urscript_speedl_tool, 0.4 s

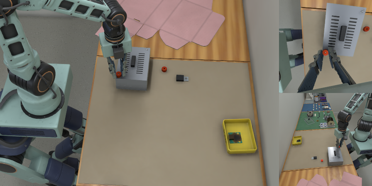R -86 1083 835, 1 100 0, 96 -1 27, 19. Base. Camera 1176, -1 82 57, 100 1 0

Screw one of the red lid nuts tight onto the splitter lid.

speedl(in_tool([0.001, -0.001, 0.000, 0.01, 0.00, 1.99]), a=5)
rq_move(254)
set_base([0.000, 0.000, 0.000])
